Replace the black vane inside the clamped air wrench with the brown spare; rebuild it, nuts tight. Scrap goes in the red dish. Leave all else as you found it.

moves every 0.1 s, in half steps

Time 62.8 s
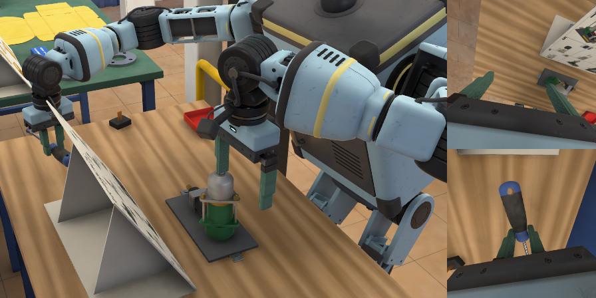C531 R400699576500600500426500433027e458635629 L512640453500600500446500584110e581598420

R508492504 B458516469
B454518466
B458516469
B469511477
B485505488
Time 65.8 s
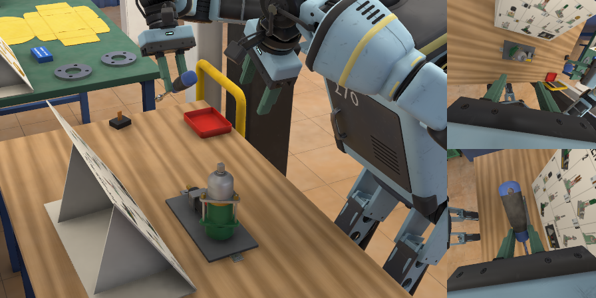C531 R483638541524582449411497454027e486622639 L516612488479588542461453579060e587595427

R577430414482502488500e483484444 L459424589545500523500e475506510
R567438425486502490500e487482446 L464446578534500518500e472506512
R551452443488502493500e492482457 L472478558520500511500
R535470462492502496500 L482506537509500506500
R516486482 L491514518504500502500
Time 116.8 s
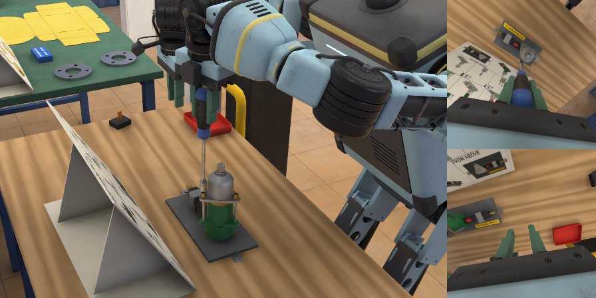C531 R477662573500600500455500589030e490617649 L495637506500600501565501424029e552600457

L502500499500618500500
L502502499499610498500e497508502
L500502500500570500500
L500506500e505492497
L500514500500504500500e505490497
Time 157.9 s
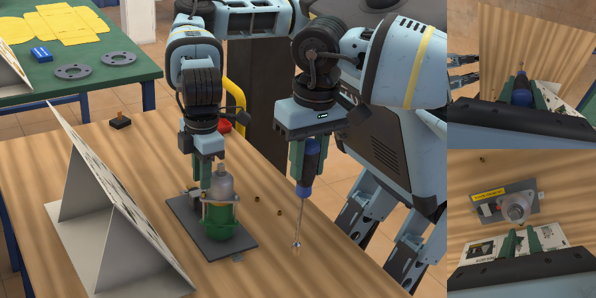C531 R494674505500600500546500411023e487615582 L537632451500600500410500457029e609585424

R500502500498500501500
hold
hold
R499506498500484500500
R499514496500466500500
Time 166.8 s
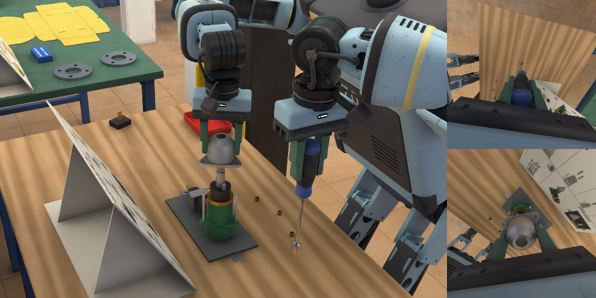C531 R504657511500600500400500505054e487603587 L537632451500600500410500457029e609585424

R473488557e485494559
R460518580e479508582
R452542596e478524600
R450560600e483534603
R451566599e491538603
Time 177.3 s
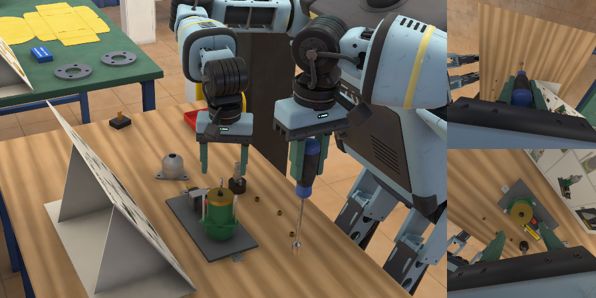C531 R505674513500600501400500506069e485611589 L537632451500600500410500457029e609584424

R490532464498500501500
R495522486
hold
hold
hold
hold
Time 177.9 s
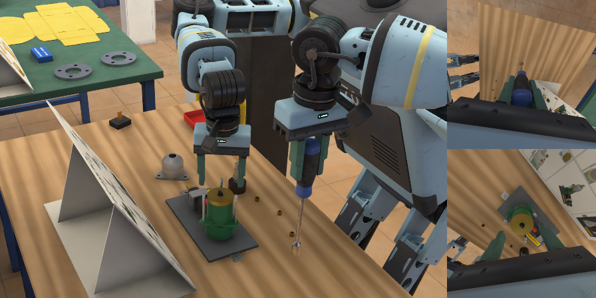C531 R504678510500600500400500506069e486614585 L537632451500600500410500457029e609585424

hold
R498520501
R498538501
R500544500
R500536500
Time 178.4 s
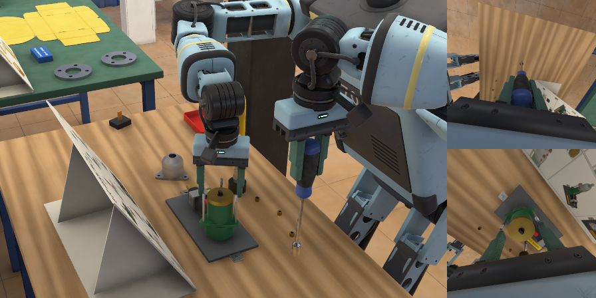C531 R504685510500600500400500506069e486618585 L537632451500600500410500457029e609585424

R500522500
hold
hold
R500500500499500498460
R500500500499500498460
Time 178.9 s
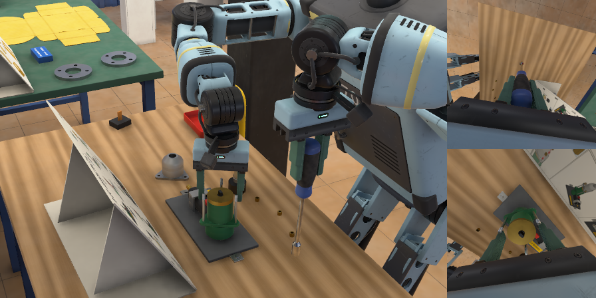C531 R504687510501600500400501506062e486619585 L537632451500600500410500457029e609585424

R500500500500500500460
R500500500500500500460
R500500500500500500490
R500500500500500500490
R500500500500500500490
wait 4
R500480500
R500460500
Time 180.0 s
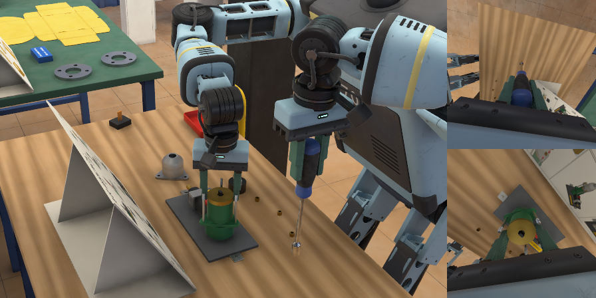C531 R504686510501600500400501506056e486619585 L537632451500600500410500457029e609585424

R501444502e501462504
R500442510
R494456538
R489480573
R486504604
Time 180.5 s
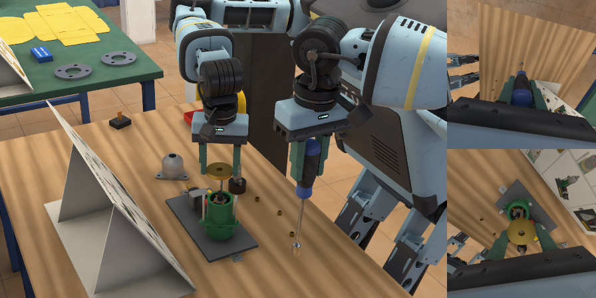C531 R503674518500600500400500506056e484612594 L537632451500600500410500457029e609585424

R484520622e482504616
R483532628e491510622
R483536628e502516627
R484542625e512520627
R485548627e524526627
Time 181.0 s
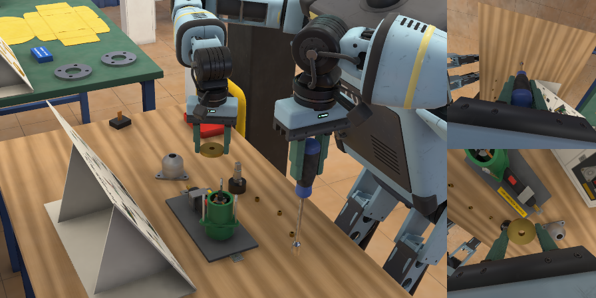C531 R499683552500600499400500506056e483616627 L537632451500600500410500457029e609585424

R485552624e534528624
R484554622501500502500e545524619
R485560617e553522609
R485562609
R489562587
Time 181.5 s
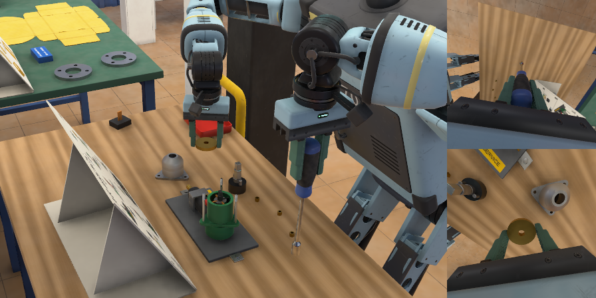C531 R495698584500600499400500506056e496623659 L537632451500600500410500457029e609585424

R494558562
R495544532
R498534508
R500526500
R500522500500500500513
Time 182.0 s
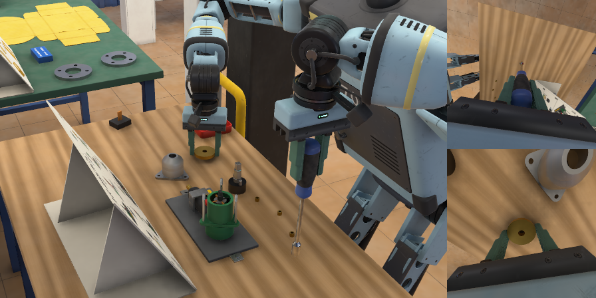C531 R494710592500600500400500506056e500627664 L537632451500600500410500457029e609585424

R500512500
hold
R500500500
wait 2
R500482500
R501464494
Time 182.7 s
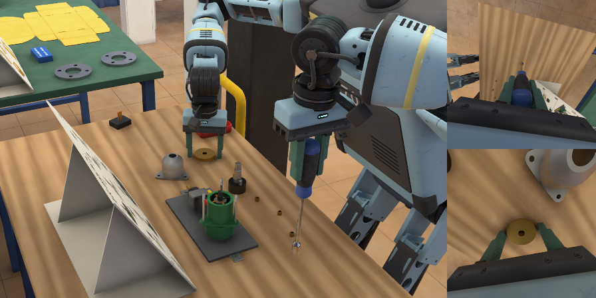C531 R494711592500600500400500506069e500627664 L537632451500600500410500457029e609585424

R504448473
R507440449
R510436418e452476433
R513440399e442472404
R514444389
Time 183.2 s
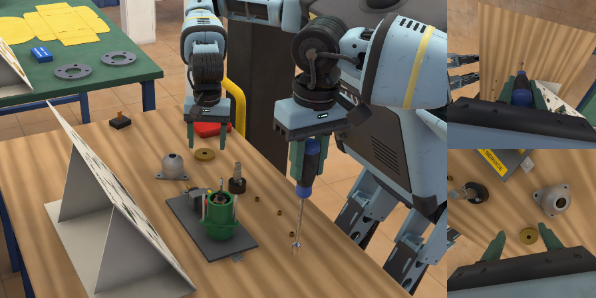C531 R496695576500600500400500506069e491622651 L537632451500600500410500457029e609585424

R516448385
R516454382
R515456381e473478378
R515460383e484476380
R515462381e494480381
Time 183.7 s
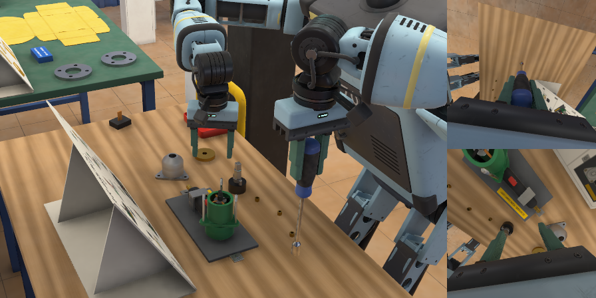C531 R500682544500600500400500506069e482616619 L537632451500600500410500457029e609585424

R516468382e502486382
R515470383e511484386
R514480393
R512486407
R509506438
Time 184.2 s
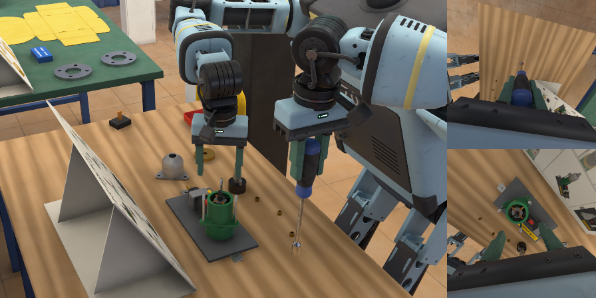C531 R504676515500600501400500506069e485613589 L537632451500600500410500457029e609585424

R505516468
R501514487
hold
hold
hold
hold
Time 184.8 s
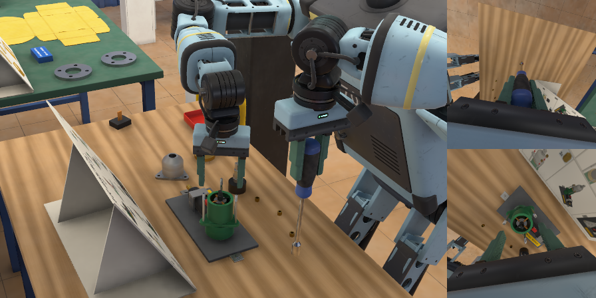C531 R504678510500600500400500506069e486615585 L537632451500600500410500457029e609585424

R498516501
R498534501
R500554500
R499562498e501528494
R500554500
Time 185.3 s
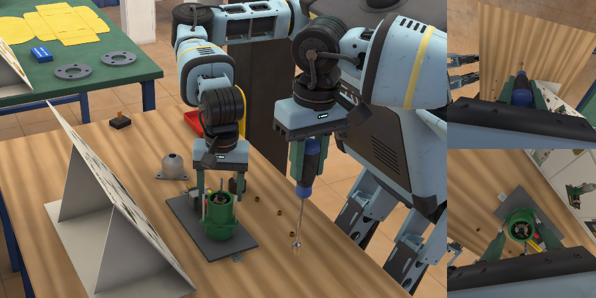C531 R504688510500600500400500506069e486620584 L537632451500600500410500457029e609585424

R500538500
R500520500
hold
R500500500
R500500500500500500460
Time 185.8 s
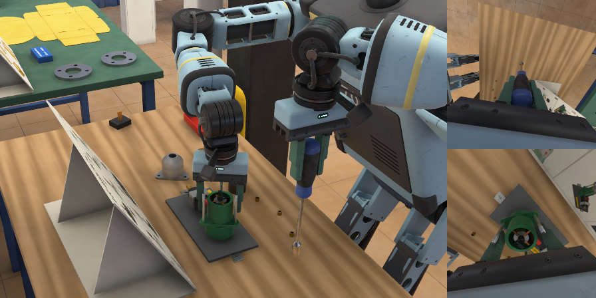C531 R504694510500600500400500506069e486623584 L537632451500600500410500457029e609585424

R500500500500500500460
R500500500500500500460
R500500500500500500490
R500500500500500500490
R500500500500500500490
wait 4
R500480500
R500460500
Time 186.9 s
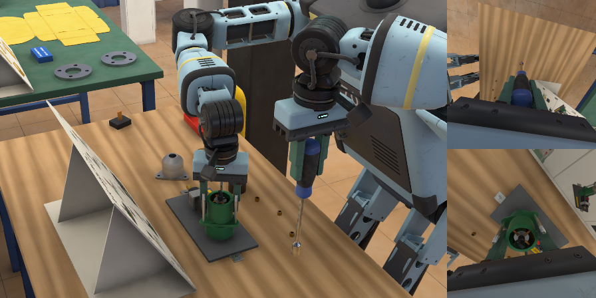C531 R504692510500600500400500506055e486622584 L537632451500600500410500457029e609585424

R500444500
R501436502
R500432500e501462504
R498436501e500464507
R492444510e497470517
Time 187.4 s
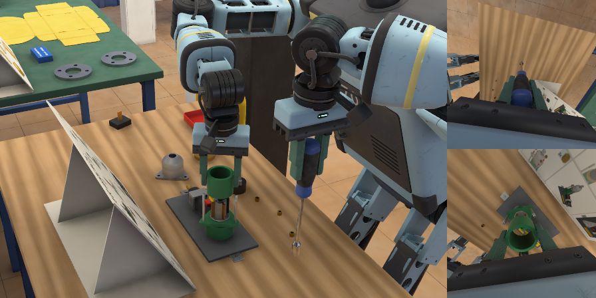C531 R504676510500600500400500506055e486614585 L537632451500600500410500457029e609585424

R481454525e493474532
R457476554e486484561
R436500580e479504587
R425522595e481514603
R419532601e487518606
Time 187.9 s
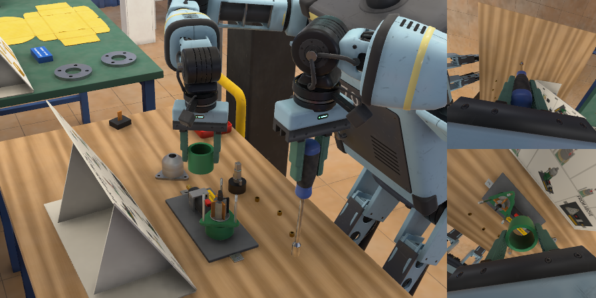C531 R491673526500600500400500506055e482612603 L537632451500600500410500457029e609585424

R420534603e496518607
R422540602e502522603
R422542599e508522589
R422544599e512520581
R424548598e516520576
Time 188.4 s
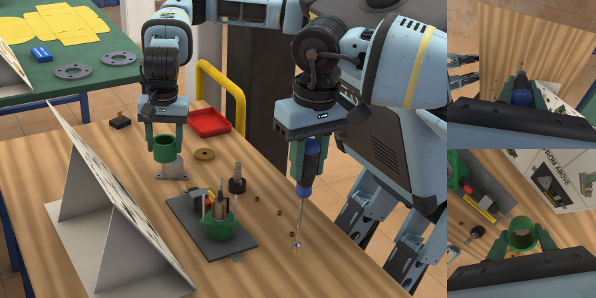C531 R470684554500600500400500506055e483618630 L537632451500600500410500457029e609585424

R424550598e517522568
R425552595e518522558
R429554592e516522545
R441550577e512520528
R456546557e508518519
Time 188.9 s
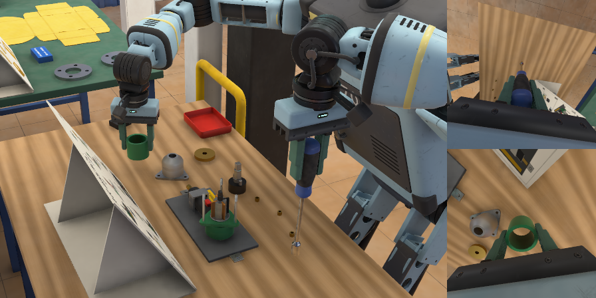C531 R450698579500600500400500506055e488624644 L537632451500600500410500457029e609585424

R475540531e502516506
R492532510e499514498
R499522498e498508494
R502522499500500500513
hold
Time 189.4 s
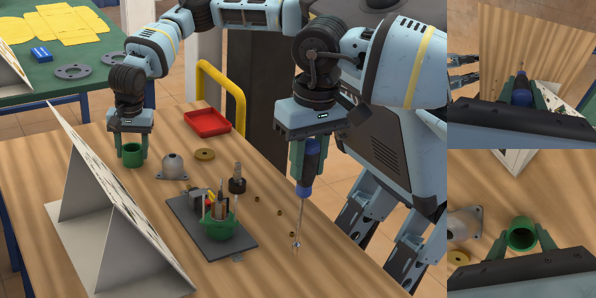C531 R447708583500600500400500506058e488628644 L537632451500600500410500457029e609585424

hold
R500500500
hold
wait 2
R500482500
R502464499
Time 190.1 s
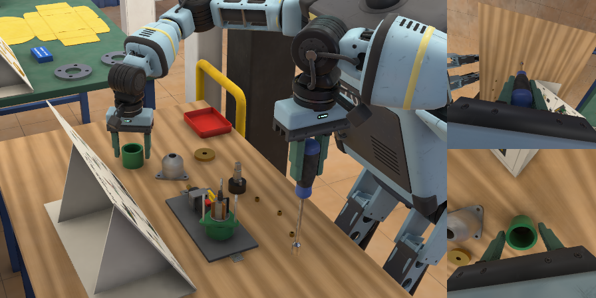C531 R447705583500600500400500506068e488627644 L537632451500600500410500457029e609585424

R505450494500502500500
R514446485500506500491
R533448463500514500500
R555454438500522500482e492478481
R571458420500530500500e486478461
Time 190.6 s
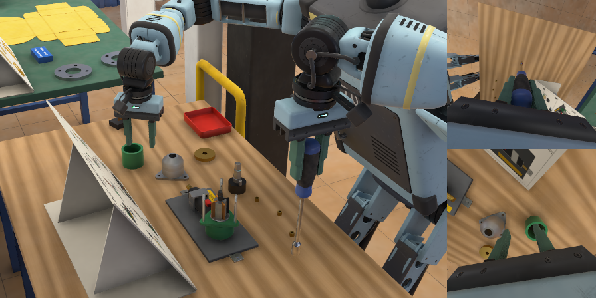C531 R456692573500600500402500518048e488622643 L537632451500600500410500457029e609585424

R579460410500536500488e483482451
R582464408499542498500e482484442
R582466408499544498487
R583468409500546500500
R585470408500546500494
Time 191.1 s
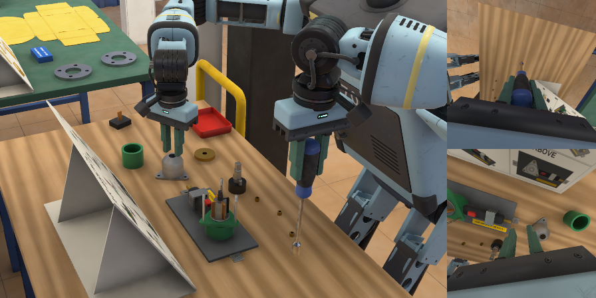C531 R478683548499600500417500555017e483618627 L537632451500600500410500457029e609585424

R584472406499546498500e491482409
R584474404499546498500e497480403
R584476406500544500500e503484398
R584480406500540500500e509488397
R576488416499532498500e515492405
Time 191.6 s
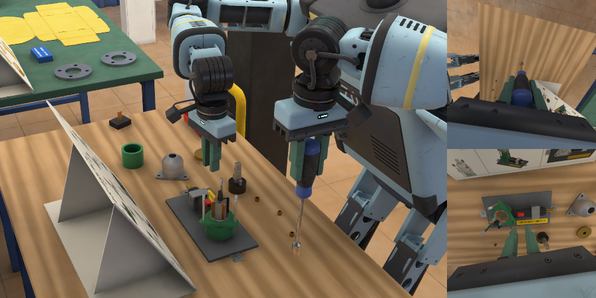C531 R499677525500600500442500581017e482614600 L537632451500600500410500457029e609585424

R567494428499526498500
R544506451498516501500
R525518473500508500500
R508514490499504498500
hold
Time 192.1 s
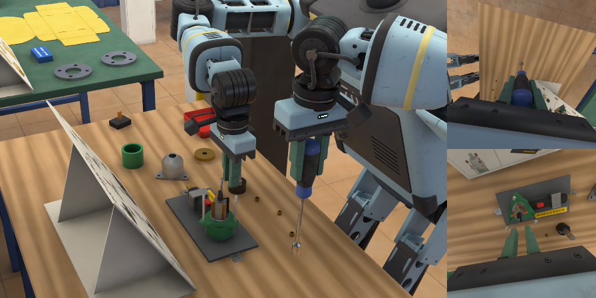C531 R510678513500600500454500589017e486615586 L537632451500600500410500457029e609585424

hold
hold
hold
R501516502
R501534502501500502500
R500550500
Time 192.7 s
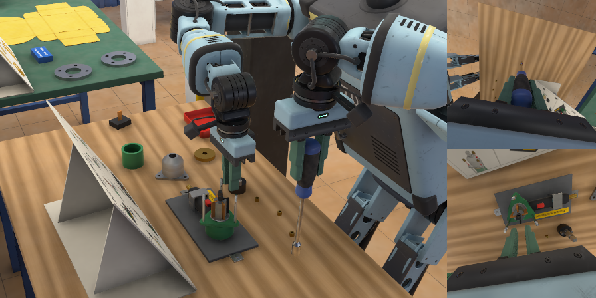C531 R510682513500600500454500589017e485617586 L537632451500600500410500457029e609585424

R500554500
R500548500
R500532500
R500516500e502502499
hold
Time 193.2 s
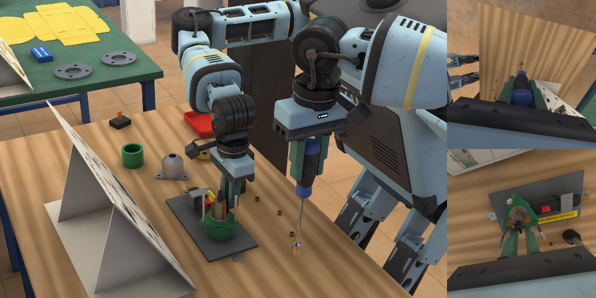C531 R510692513500600500454500589017e486622585 L537632451500600500410500457029e609585424

hold
R501502502500500500484
R500500500
hold
hold
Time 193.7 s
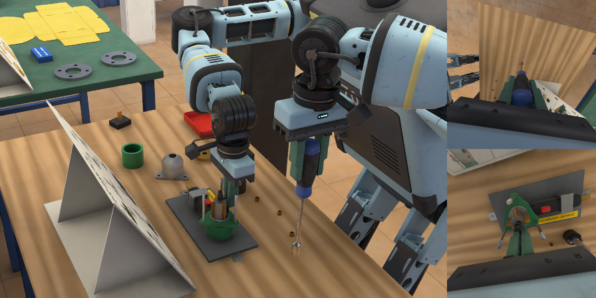C531 R510692513500600500454500589003e486622585 L537632451500600500410500457029e609585424

hold
hold
R500480500
R500460500
R500446500
R500438500
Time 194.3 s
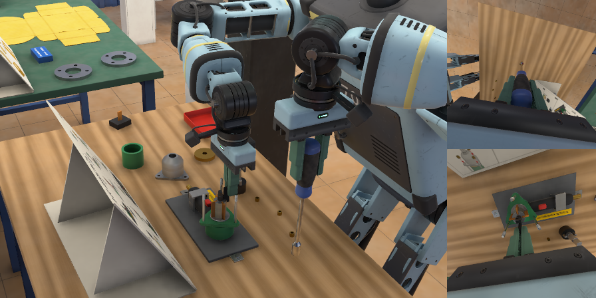C531 R510683513500600500454500589003e486618586 L537632451500600500410500457029e609585424

R500434500
R500438507e500462510
R496456537501500497500e492470534
R492476571501500494500
R489494604504500492500
